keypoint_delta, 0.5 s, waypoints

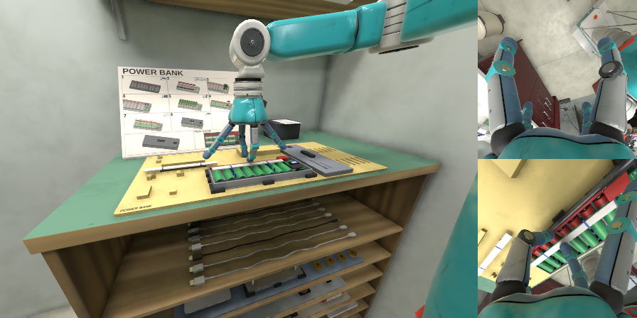R 20 128 366, 1 100 1, 31 1 -95, 15, tips 0 -14 123, 95 0 110, 0 14 123, -94 0 110. L -421 -256 -53, 0 100 0, 75 0 66, 126, tips 0 73 123, 73 0 123, 0 -73 123, -73 0 123. Base. Head -41 21. Camera 175, 0 35 94, 100 0 0

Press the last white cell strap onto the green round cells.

R372494508496499504498499495t500498500i502500498m500502500r498500498 L500500500 B500500500 E500500
